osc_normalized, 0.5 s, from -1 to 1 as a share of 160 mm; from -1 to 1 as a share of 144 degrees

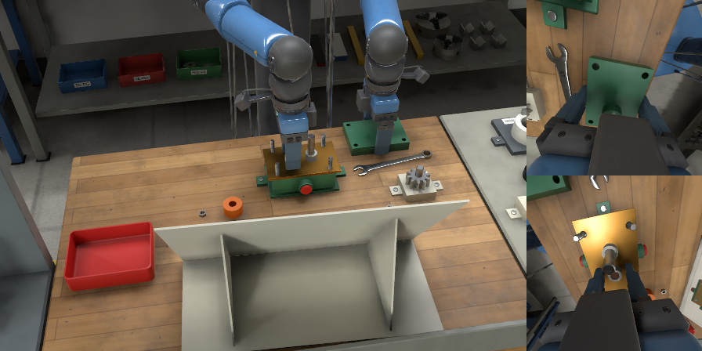R 505 -5 67, 0 0 -100, 99 11 0, 40. L 395 184 16, 0 0 -100, -99 -11 0, 88. Base. Camera 1353 -45 839, -72 -1 -70, 2 100 -4

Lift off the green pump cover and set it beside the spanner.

[-0.002, -0.004, -0.005, 0.000, 0.001, 0.002, 1.00, 0.003, 0.001, -0.014, 0.000, 0.001, 0.000, -1.00, 0.000, 0.000, 0.000]
